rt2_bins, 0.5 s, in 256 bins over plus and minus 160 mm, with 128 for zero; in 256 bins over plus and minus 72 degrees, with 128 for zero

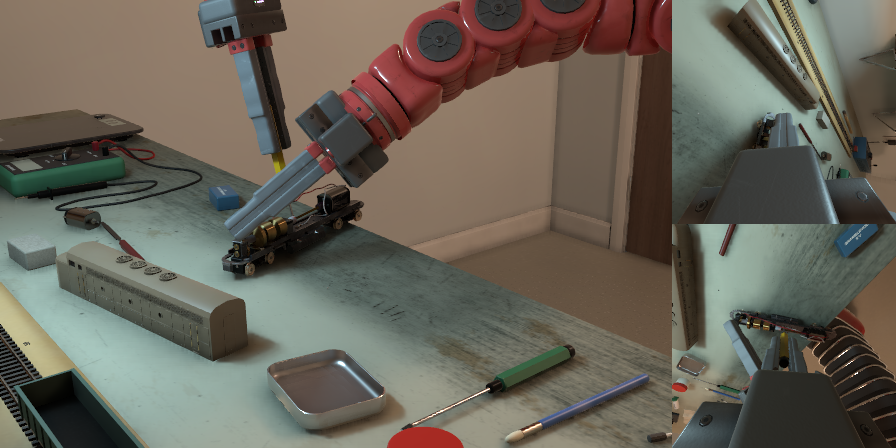R 582 -242 955, -9 22 -97, -89 -45 -2, 10. L 654 -186 899, 79 -22 -57, 43 -45 78, 0. Camera 991 447 1140, -54 -78 -32, -82 58 -3

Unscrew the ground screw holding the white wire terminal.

0 129 127 127 128 134 110 253 128 128 128 128 128 128 255
